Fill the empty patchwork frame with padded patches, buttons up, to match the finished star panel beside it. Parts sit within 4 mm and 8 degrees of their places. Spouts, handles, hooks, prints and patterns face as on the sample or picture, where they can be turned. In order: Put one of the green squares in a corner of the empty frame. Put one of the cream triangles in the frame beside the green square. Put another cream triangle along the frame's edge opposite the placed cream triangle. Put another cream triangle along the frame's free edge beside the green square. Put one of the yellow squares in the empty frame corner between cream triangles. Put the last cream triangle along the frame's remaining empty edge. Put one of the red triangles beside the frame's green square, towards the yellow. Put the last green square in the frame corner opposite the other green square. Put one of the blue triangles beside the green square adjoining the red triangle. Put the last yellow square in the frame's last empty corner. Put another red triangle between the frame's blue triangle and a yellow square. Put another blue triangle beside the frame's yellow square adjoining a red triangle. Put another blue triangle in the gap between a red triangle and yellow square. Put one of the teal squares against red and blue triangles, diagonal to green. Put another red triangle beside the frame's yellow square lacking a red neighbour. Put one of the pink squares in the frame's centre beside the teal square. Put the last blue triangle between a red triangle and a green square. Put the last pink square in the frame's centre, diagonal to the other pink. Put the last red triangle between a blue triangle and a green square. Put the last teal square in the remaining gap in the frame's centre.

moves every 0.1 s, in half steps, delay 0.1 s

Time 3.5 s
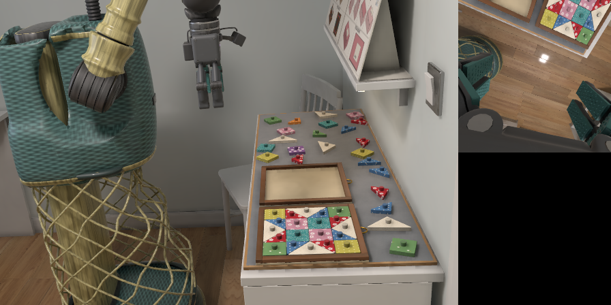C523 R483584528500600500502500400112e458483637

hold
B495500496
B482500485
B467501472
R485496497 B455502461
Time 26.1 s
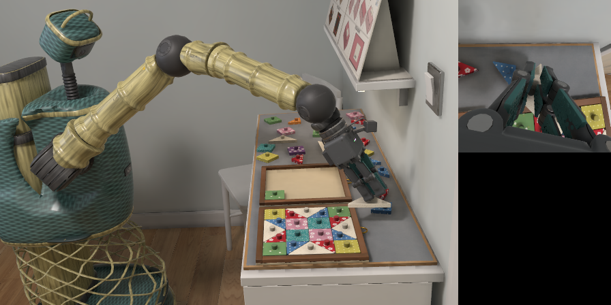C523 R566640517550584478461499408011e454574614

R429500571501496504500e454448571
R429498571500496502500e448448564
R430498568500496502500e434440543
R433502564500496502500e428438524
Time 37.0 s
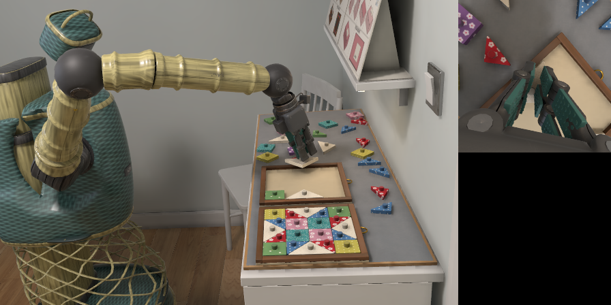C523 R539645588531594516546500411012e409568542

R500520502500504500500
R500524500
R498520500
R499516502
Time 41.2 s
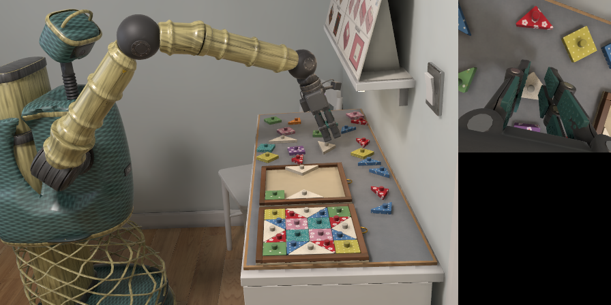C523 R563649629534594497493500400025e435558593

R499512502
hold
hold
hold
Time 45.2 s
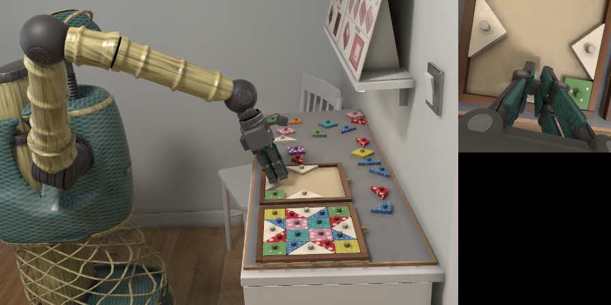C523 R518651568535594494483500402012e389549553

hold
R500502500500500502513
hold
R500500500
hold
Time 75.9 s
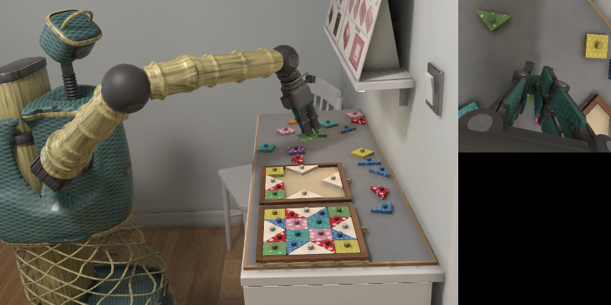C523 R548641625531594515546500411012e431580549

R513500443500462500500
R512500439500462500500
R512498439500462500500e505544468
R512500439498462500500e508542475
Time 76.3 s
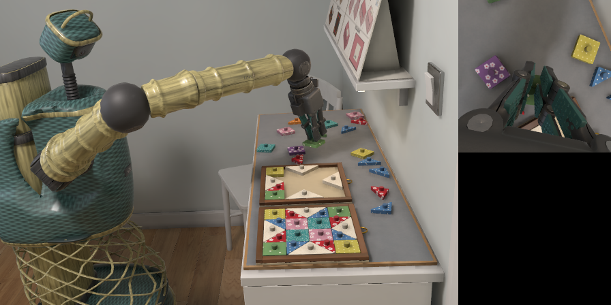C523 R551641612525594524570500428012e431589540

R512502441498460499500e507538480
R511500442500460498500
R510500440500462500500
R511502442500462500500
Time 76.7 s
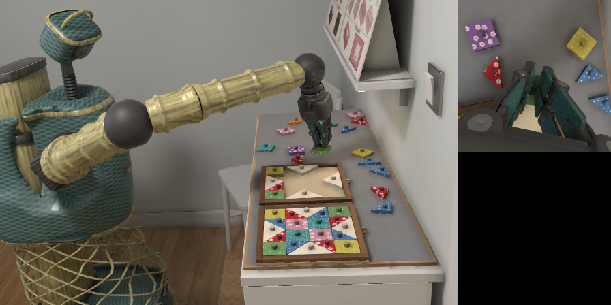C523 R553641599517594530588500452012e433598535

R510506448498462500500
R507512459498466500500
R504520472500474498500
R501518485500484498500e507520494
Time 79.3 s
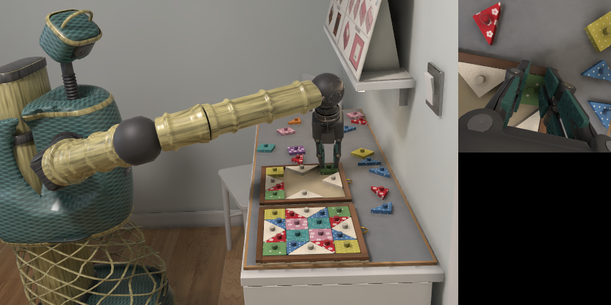C523 R556651587506594533599500483025e437608534

R499454529504516501500e498484507
R504464550504524499500e498478511
R510478574506532499500e502476516
R516492591505534497500e507478521
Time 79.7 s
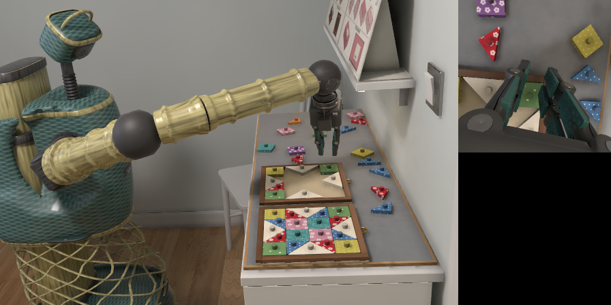C523 R556642593509593534596500473025e437604536

R522498598505536497500e515478529
R526498599507536496500e517474537
R529498600507536496500e521472542
R530498598505536497500e522470548
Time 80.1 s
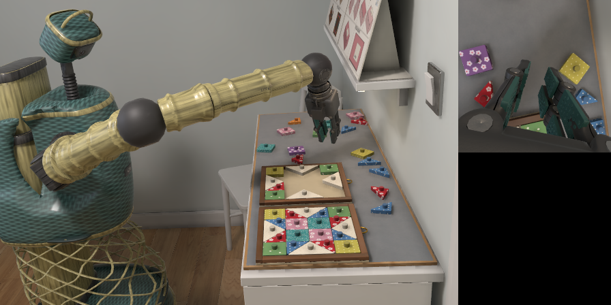C523 R560641613520592534586500448025e440598542

R532498599505536495500e524468556
R537498600505536495500e526466566
R540498597505536495500e529466575
R544498596504536493500e531466583
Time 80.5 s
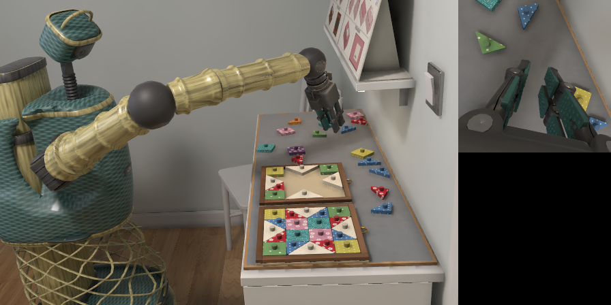C523 R567641635532590531568500427025e445592555

R546498596504538493500e531468591
R546500594502538493500e530468600
R545506584502536493500e527472601
R543508566502532493500e522480589
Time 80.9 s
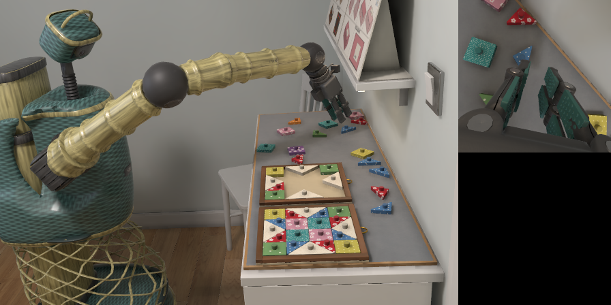C523 R576641655543587522546500411025e452585575

R538512544501526494500e519494568
R525512525501516496500e512498542
hold
R502498500500502498500
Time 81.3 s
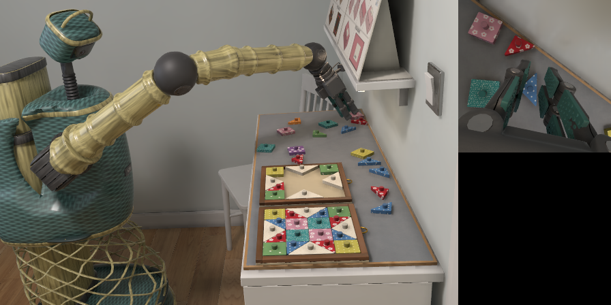C523 R584644666550586515528500404025e456583590

hold
hold
hold
R500522498
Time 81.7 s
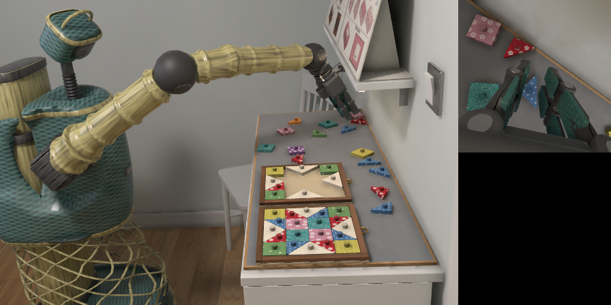C523 R584644666551585514527500404025e456582591

R500542498500500498500
R500542498
R500524500
R500508500
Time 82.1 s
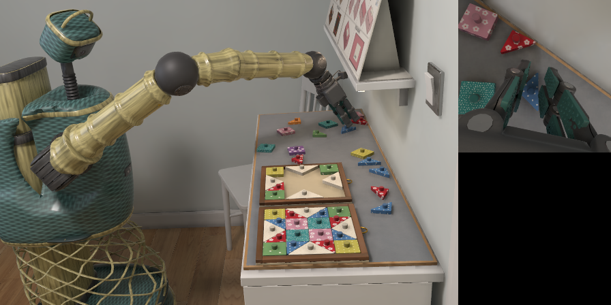C523 R584651666551585514527499404025e457583590

hold
hold
R498500500500500500490
R499500502500500500475
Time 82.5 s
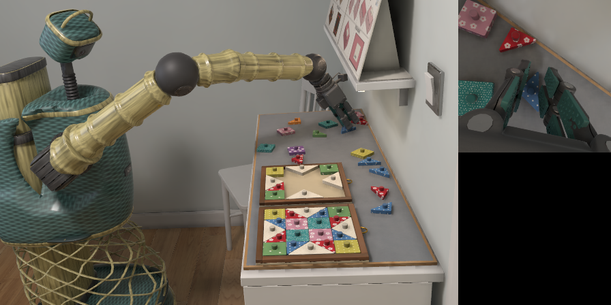C523 R584652666551585514527499404025e457584590

hold
R500500500
R500496500
R500482500e499502496
R500464498
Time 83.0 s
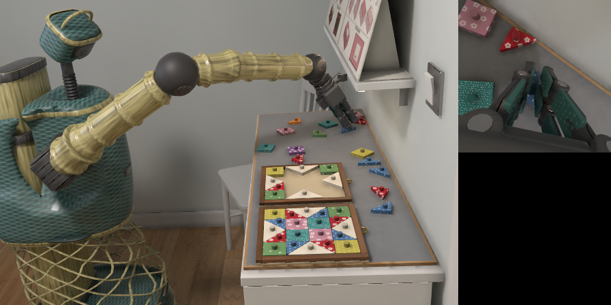C523 R584652666551585514527499404012e457584590

R491456482500498500500
R481456464
R466466438500496500500
R458480420e457486418
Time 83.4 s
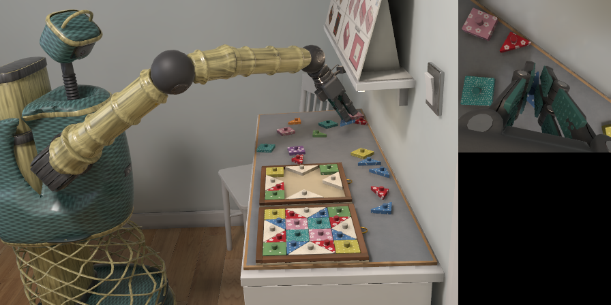C523 R582643662551585514528499404012e454581586

R453490407500496502500
R450498403500494502500
R447500402e442498407
R447500402498496500500e443506411
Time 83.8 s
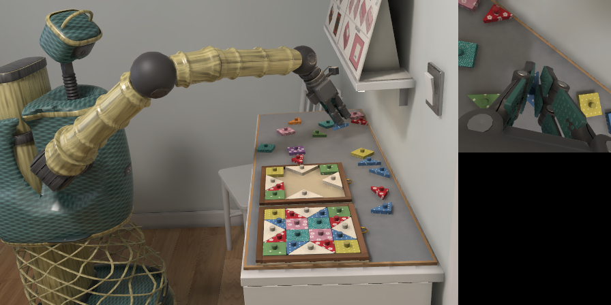C523 R573641643551585516532499405012e443578568

R449502401498494500500e442508413
R449500401e440512416
R449500401500496502500
R449500401500496502500
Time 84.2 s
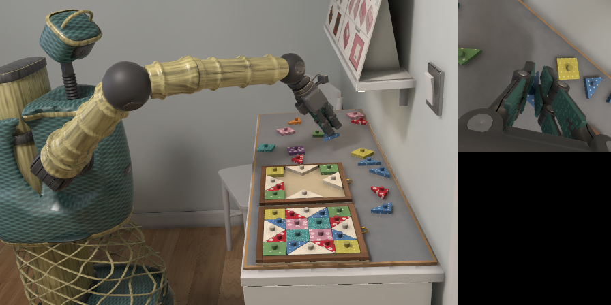C523 R562641621551584517535499406012e430579548

R450500403500496502500e437522427
R450498403498496500500e437528427
R449498401498494500500
R449500401
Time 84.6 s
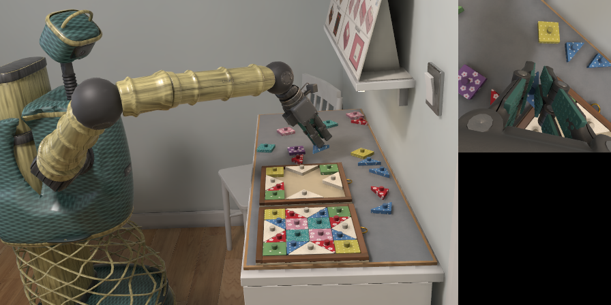C523 R551641599550585519537499407012e416584531

R450500403500496502500e434536440
R450500403500496502500e432540440
R449500401500496500500e433540444
R450500403498496500500e434540450
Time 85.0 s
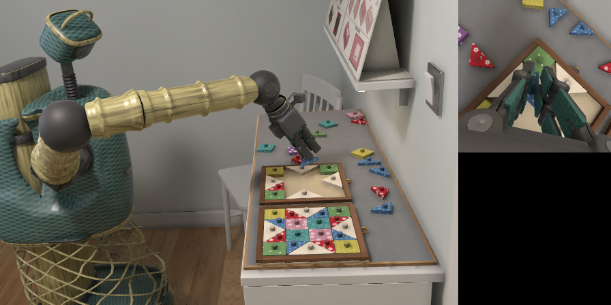C523 R540641577549585521541499409012e401592517

R454504412498496500500e443540458
R461510425499496502500e453536466
R472516445500496502500
R482518467
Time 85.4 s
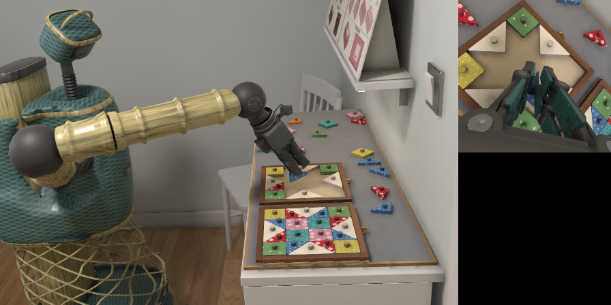C523 R530642557548585523544499410012e388601507

R490514486
hold
R500500502498500500500
hold
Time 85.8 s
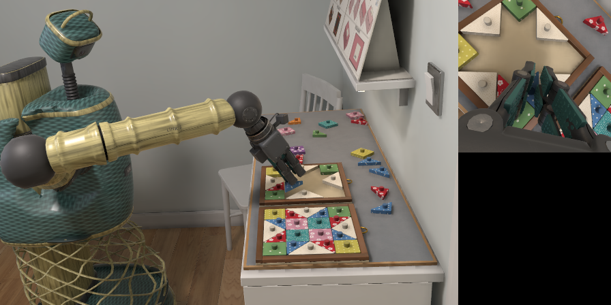C523 R527645553547585523545500411012e385604504

hold
R500506502
R500516502500498500500
R500522500
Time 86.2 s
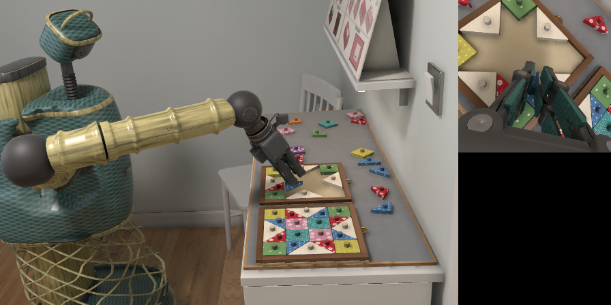C523 R527645553547585523545499411012e385604505

R500520500
R498516499
R497512497
R497506497
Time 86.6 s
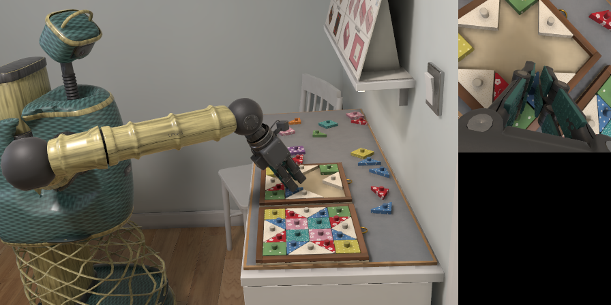C523 R527650553547585523546499411012e385605504

hold
hold
hold
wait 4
R499498504500500500513
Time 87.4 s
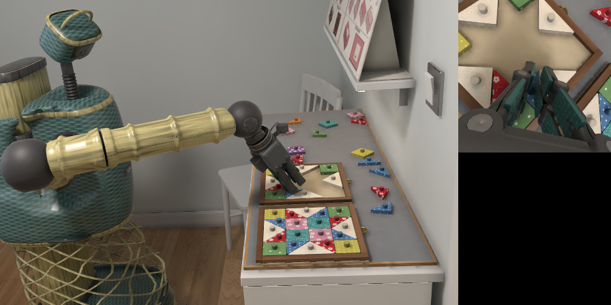C523 R527651552547585523545499411012e384606504

hold
R500500502
R500500500
R500490500
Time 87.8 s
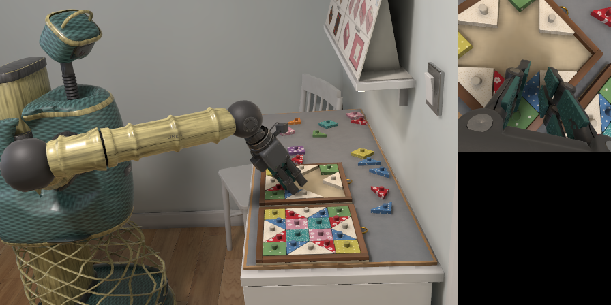C523 R527651552547585523545499411025e384606504

R500472500
R506458509
R520454522501502498500e520480514
R538464538501506498500e536476522
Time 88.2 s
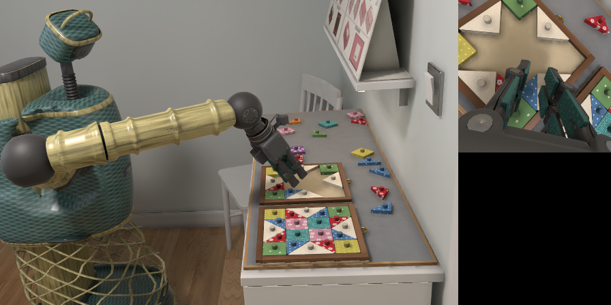C523 R528644553547585524545499411025e385604505

R553482555501506498500
R566492568501506498500
R569496572501506498500
R571498573501506496500e572470548
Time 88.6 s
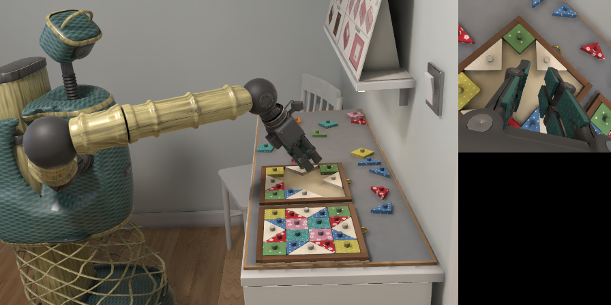C523 R540640566550584523541500409025e395597512

R574500575501506496500e574476550
R574500575501506496500e573478554
R574500577501506496500e572478559
R572498575501508496500e570482561
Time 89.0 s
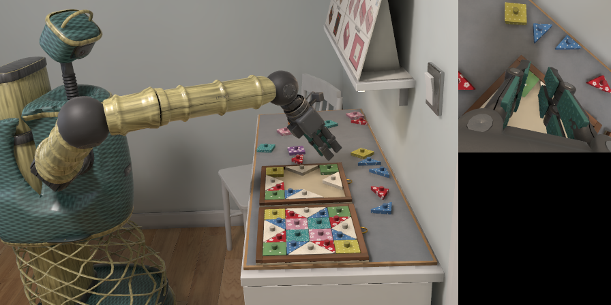C523 R556641582552583521537500407025e411591523

R574498575501508496500
R573498573501506496500
R573500573501506496500
R568502570501506496500e563496565
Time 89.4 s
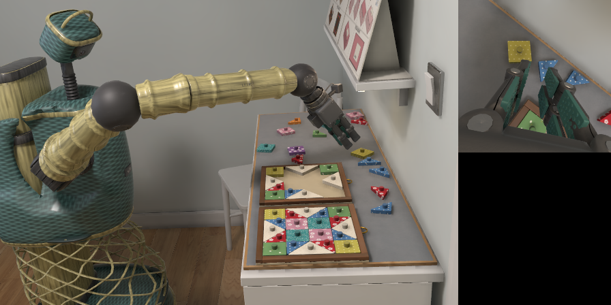C523 R572640598555581519533500406025e427587538

R563504565501506496500e556502560
R549508550501506494500e543502549
R533516535501506496500e529504534
R519512518e517502519
